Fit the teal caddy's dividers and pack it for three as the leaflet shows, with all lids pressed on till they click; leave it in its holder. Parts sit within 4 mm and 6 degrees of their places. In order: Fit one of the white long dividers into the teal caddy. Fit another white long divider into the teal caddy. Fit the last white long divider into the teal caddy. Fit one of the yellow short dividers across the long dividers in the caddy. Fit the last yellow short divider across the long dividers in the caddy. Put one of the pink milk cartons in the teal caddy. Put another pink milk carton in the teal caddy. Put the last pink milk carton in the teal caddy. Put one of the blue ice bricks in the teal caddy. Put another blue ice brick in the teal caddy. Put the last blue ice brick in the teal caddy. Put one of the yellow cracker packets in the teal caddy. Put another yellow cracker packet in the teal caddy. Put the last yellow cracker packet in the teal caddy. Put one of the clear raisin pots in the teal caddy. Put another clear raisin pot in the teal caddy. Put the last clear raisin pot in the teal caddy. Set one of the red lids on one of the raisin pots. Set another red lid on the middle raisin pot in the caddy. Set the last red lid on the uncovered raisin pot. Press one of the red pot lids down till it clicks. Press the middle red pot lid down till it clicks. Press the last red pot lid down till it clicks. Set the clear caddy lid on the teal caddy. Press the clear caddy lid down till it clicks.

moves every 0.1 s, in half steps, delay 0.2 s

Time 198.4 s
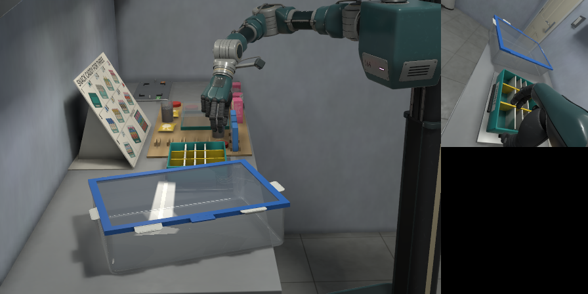C520 R500633672496600497467496406054t515513624i523581625m507581625r490540566l478539560e542572770

R516496606501538498500
R516496606500536497500
R516496606500536497500
R516498606501536498500
R517498605501536498500
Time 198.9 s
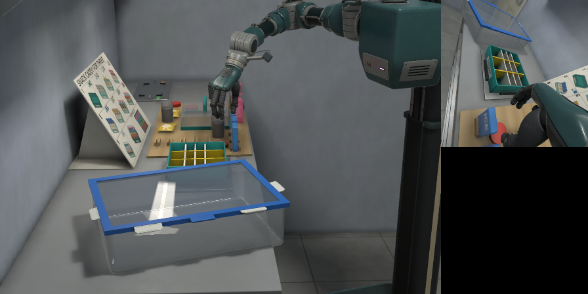C520 R504632701497600498437497422054t515513624i523581625m507581625r490540566l478539560e565570788

R517496605501536498500
R516496606501538498500
R516496606501538498500e588496518
R517498608501536498500e583504512
R517496608501536498500
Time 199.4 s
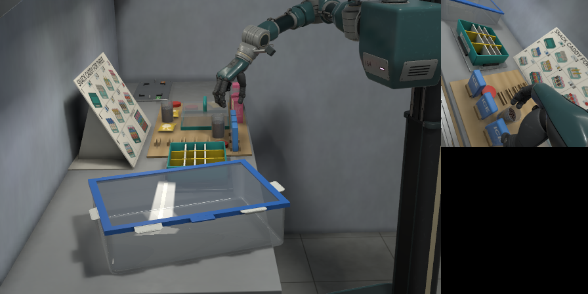C520 R508631730498600499415498447054t515513624i523581625m507581625r490540566l478539560e589566797

R516496606501538498500
R516498606500538497500
R512504588501530498500
R509512559501520498500
R506516529501510498500
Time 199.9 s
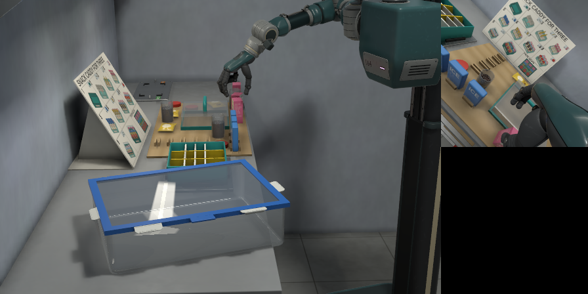C520 R513631762500600499402499482054t515513624i523581625m507581625r490540566l478539560e611564798

R503512512
R500506503502502501500
R500500500
hold
hold
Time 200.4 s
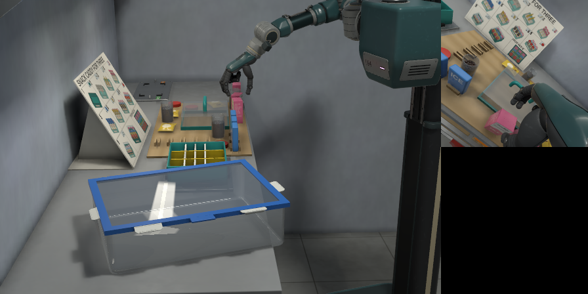C520 R513633768500600499401500489054t515513624i523581625m507581625r490540566l478539560e613564798

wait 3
R500500497
hold
hold
R502500497
hold
R501502498t500504500i500497500m500498500
R500516500t500510500i500492500m500492500e493510500
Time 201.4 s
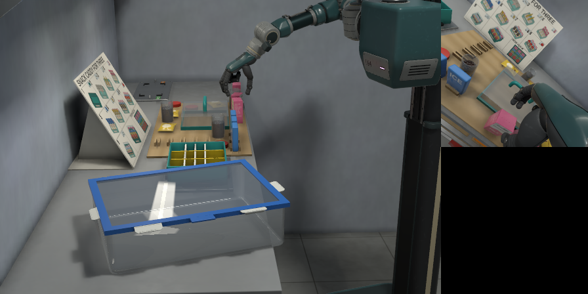C520 R513633768500600500401500489054t515513624i523581625m507581625r490540566l478539560e613564798

R500532500t500513500i500488500m500488500
R500538500t500511500i500488500m500488500
R501536498t500501500i500499500m499500500
R502528497t501505499i500498499m499498499r500501498l501501498
R501520498t500502500i500497500m500497500r500501500l501500500
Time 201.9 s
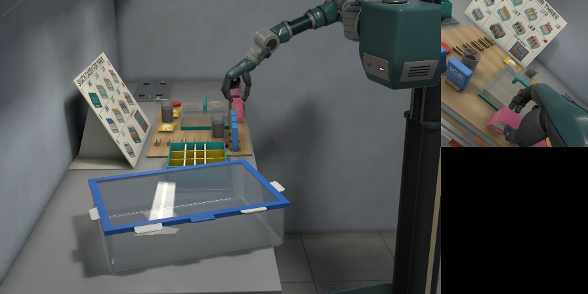C520 R513641769500600500401500489030t515524624i524569626m507570625r490540566l478539560e610565798

R501508498t500503500r500500501
Rt500499500i500499500m500499500l500500501
Rt500505499i500498499m500499499r500500499l500500499
Rt501507499i500497499m500498499r500500497l500500497
hold
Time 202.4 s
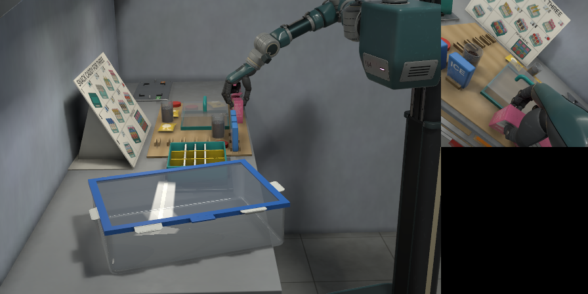C520 R513643769500600500401500489028t515525624i524568625m506568625r490540566l479539560e610565798

Rr500500497l501500497
Rr500500497
Rt500504499l500500498
R500496497m500498500r500500497l500501498
R500474497
R499444494r499501498
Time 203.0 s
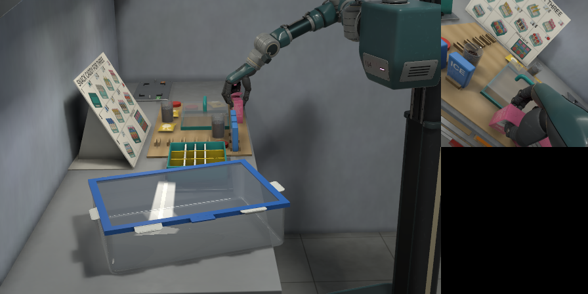C520 R513643769500600500401500489024t515529624i524567625m507568624r491540561l479539555e610565798

R496416485l500501499e516500499
R488404469501502498500m499497499e500506500
R477416443r500501499
R466440418
R458466402500502500500t500505499r500501499
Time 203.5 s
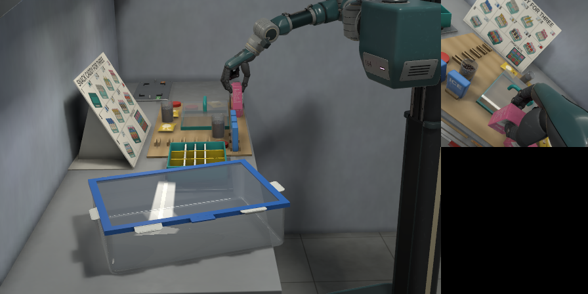C520 R511625765500600500400500490024t515529624i524567625m506567625r490541559l479541553e609565798

R457488396
R457500393500502500500
R457504393500502500500
R457502393
R459502395500502503500
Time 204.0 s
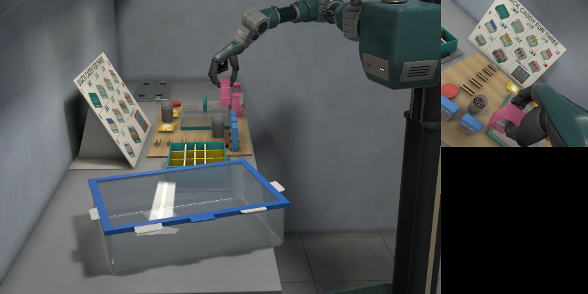C520 R500620739501600500400501492023t515529624i524567625m506567625r490542558l479541553e583567795

R461502394e391504452
R461502394500502500500
R459500395500502500500
R460504396500502500500
R461502394500502503500
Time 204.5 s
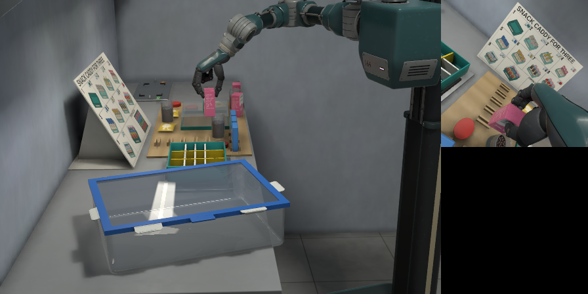C520 R488621711501600500400501494023t515529624i524567625m506567625r490542558l479541553e554569781

R461500394500502503500e420506416
R460500393499502502500e427498411
R460500393499502502500
R461502394500504500500
R464504401
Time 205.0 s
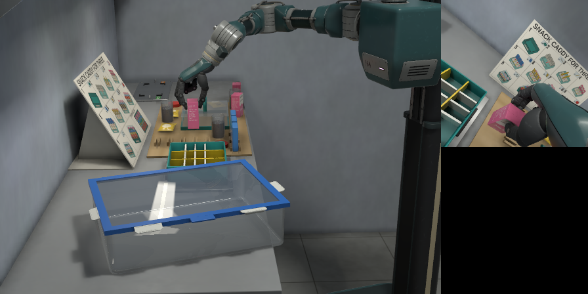C520 R477622686501600500400501496023t515529624i524567625m506567625r490542558l479541553e536570763

R474510428
R485516456500500503500
R494514481
R500506490
R501502496
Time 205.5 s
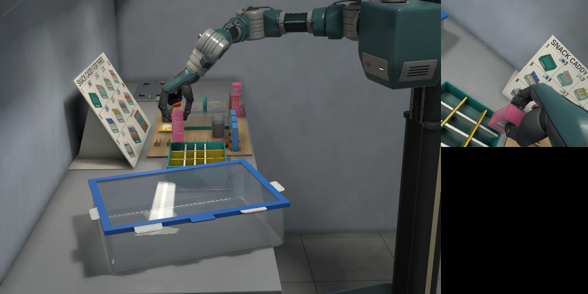C520 R469625664501600500400501497023t515529624i524567625m506567625r490542558l479541553e525572742

hold
hold
hold
hold
hold
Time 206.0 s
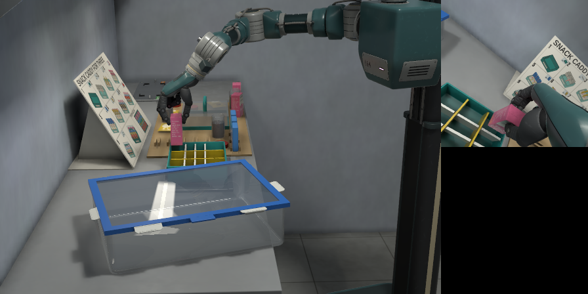C520 R468626663500600500400500497023t515529624i524567625m506567625r490542558l479541553e525573741

R504496501
hold
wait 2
R503500492504502498500
R503504490508504496500
R504516491
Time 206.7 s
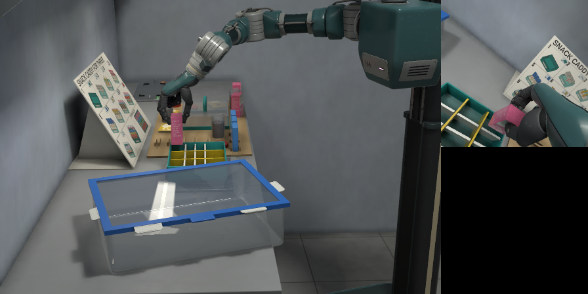C520 R468626663500600500400500497023t515529624i524567625m506567625r490542558l479541553e525573741

R504528495503502500500
R503540500e499512494
R503544500
R503542500
R504536498
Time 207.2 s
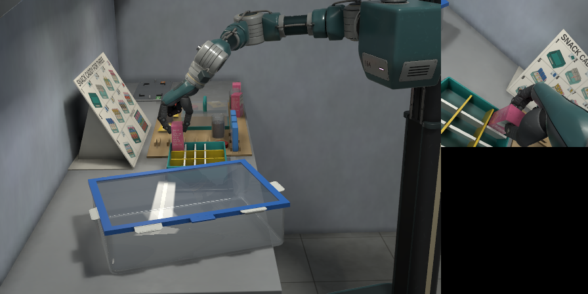C520 R468635662502600504400502500023t515529624i524567625m506567625r490542558l479541553e524575737

R503528500
R501518498
hold
hold
hold
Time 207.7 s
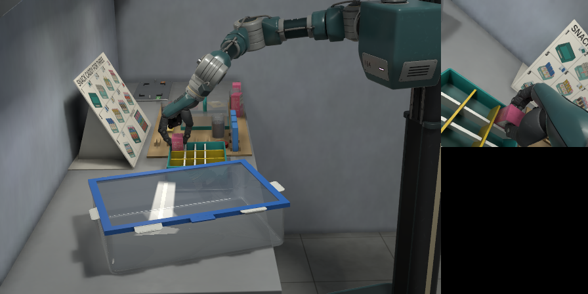C520 R468642662502600504400502500023t515529624i524567625m506567625r490542558l479541553e524579737

R503498500
Rt500503500m500499500r500500501
Rt500498500i500502500m500502500r500500502l500500502
Rt500492500i500507500m500506500r500499507l500499503
Rt500490500i500508500m500507500r500499506l500499503
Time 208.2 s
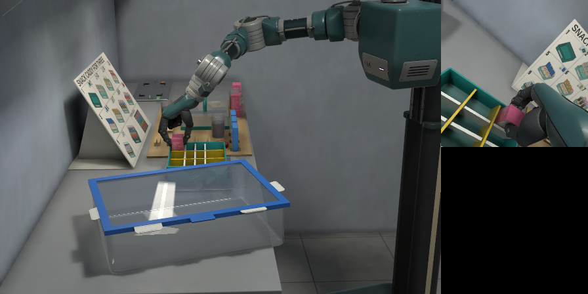C520 R468642662502600504400502500024t515528624i524567625m506568625r490542559l478541553e524579737

Rr500499505
Rl500500502
Rt500499500
Rl500500502
hold
hold
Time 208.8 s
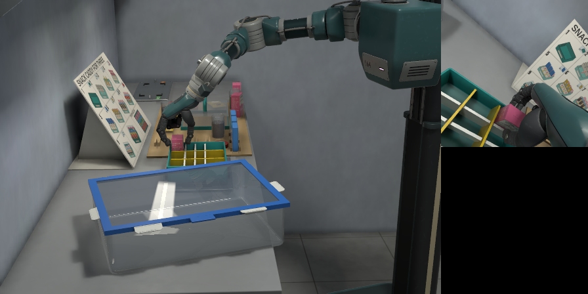C520 R468642662502600504400502500041t515519624i524575625m506575625r490540566l478540558e524579737

R504474498t500494500i500506500m500506500l501500501
R505446504m500507500
R511426526499502502500t500494500
R519428554500504500500l500499501e515464554
R530454580500506500500e529472579
R537482597500506500500e540486590
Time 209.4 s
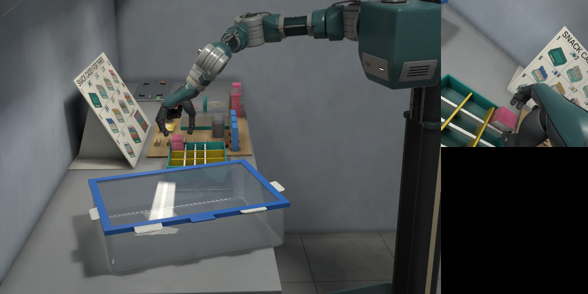C520 R469632664502600503400502500053t515513624i524580625m506581625r490540566l479540559e525575740

R540500607500508500500
R540502607500508500500
R540504604498508499500
R539504606498508499500
R539504606500508500500
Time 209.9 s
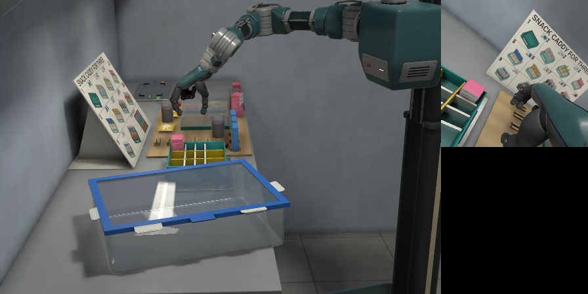C520 R478627690501600502400501506054t515512624i524581625m506582625r490540566l479539560e536572763

R540502607500506500500e586488576
R540502607500506500500
R540502607500508500500
R540504607500508500500
R539502606500508500500
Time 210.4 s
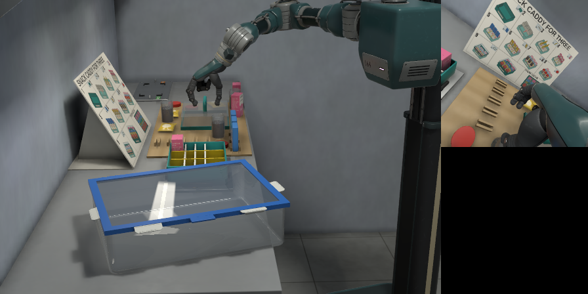C520 R488628718501600501401501513054t515512624i524581625m506582625r490540566l479539560e558570784

R540504604500508500500
R540504604500508500500
R540502607500508500500
R540502607500508500500e598486518
R540502607499508502500e594492510
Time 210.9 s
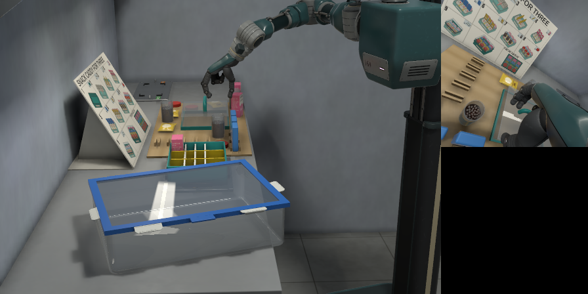C520 R499629747501600501402500520054t515512624i524581625m506582625r490540566l479539560e584567796

R541502605497508500500
R541502605500508500500
R538504600500508500500
R528512573500506500500
R516518542
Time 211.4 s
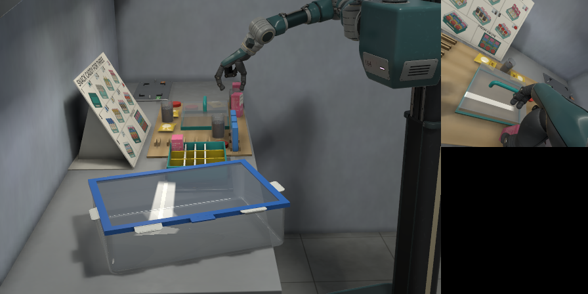C520 R509630775500600500404500527054t515512624i524581625m506582625r490540566l479539560e609563798

R507514518
R504508508
hold
hold
R501500498500502500500
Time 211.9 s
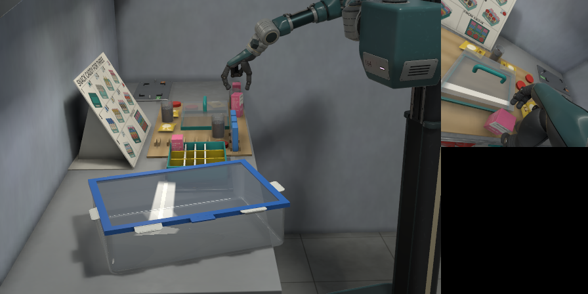C520 R514633787500600500404500530054t515512624i524581625m506582625r490540566l479539560e615561797

hold
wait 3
R500498497
R498500496
hold
hold
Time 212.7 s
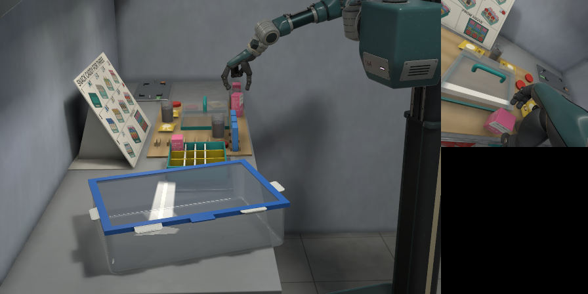C520 R514633787500600500405500530054t515512624i524581625m506582625r490540566l479539560e615561797

hold
R501516498t500504500i500497500m500497500e494510501
R501532498500500503500t500509500i500491500m500492500
R500538497t500513500i500488500m500488500
R501536498t500511500i500489500m500488500
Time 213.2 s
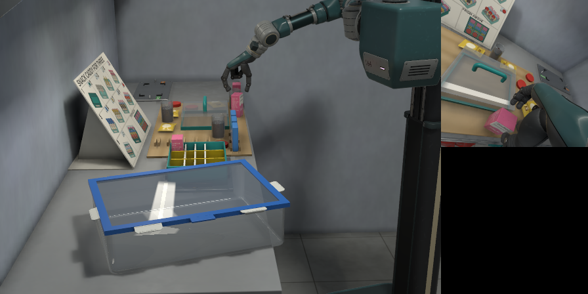C520 R513636787500600500405500530051t515514624i524579625m506580625r490540566l479539560e614562797

R501528498t500502500i499500500m500499500l500500499
R501516498t501505499i499498500m500498499r500500497l501500497
R501508498t500502500i500497500m500497500r500500501l501500500
Rt500503500r500500501l500500501
Ri500499500m500499500r500500501l500500501
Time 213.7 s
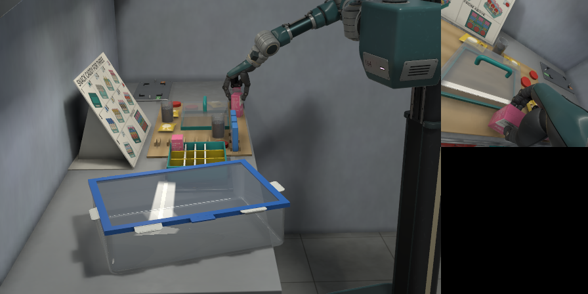C520 R513643787499600500405499530030t515525624i523570625m506570625r490540564l479539558e612563798

Rt501507499i499497499m500497499r500500497l500501498
hold
Rr500500497l501500497
Rt500505499r500500497l500500498
Rl500500498
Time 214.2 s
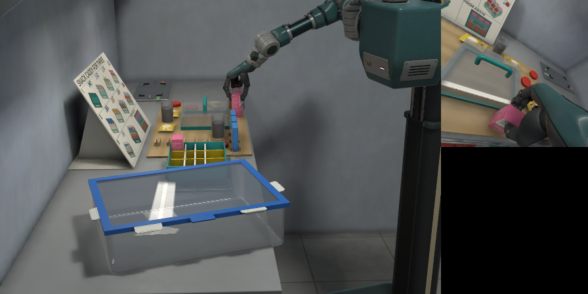C520 R513643787499600500405499530025t515528624i523567625m506567625r490540563l479539557e612564798

R501496498r500500497l500500498
R500472497m500497499r500501498l500501498
R499444494
R495418476500498500500i500497500l500501499e511494498
R488410456500496500500r499501499l500501499e498502499
R478426429500494500500t501505499
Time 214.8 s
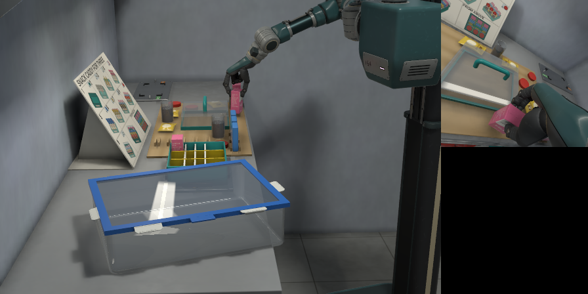C520 R513638787499600500405499530024t515528624i523567625m506567625r490541559l478540554e613562798

R472456407501494498500
R467474393500494500500
R465486389500492500500
R465490389500492500500
R468492389500492500500t500506499
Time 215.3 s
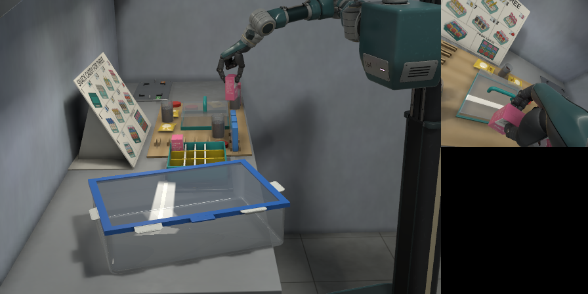C520 R507622768499600500403500526024t515528624i523566625m506566625r490541558l478541553e605564798

R468490389500492500500
R468490389500492500500i500497499
R468490389500494500500t500505499
R469490390500494500500t500504500e397510461
R469490390500492500500t500503499i500498500m500498500r500500501l501499501e400500453
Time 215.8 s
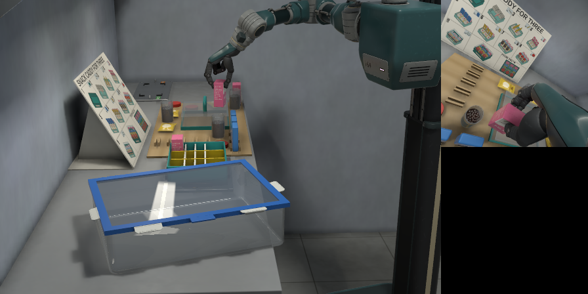C520 R496620736500600500402500518023t515529624i524566625m506566625r490541558l478541553e574568792

R468490392500492500500r500500502e406500445
R471490391500492500500t500503499l501499502
R469490390499492502500t500502500i500499500r500500502
R469490390500492503500r500500502l500499502
R469490390502494501500t500502500m500499500r500499502
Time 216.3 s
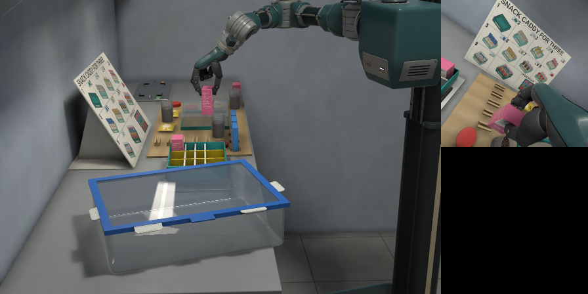C520 R487618707501600500401501512024t515528624i524566626m506566625r490541560l479540555e548570776

R469488390500494500500r500499502l500500502
R469488390499492502500m500498500r500500502e438496412
R471490391499492502500
R471490391499492502500r500500501l501500501
R469490390500492500500
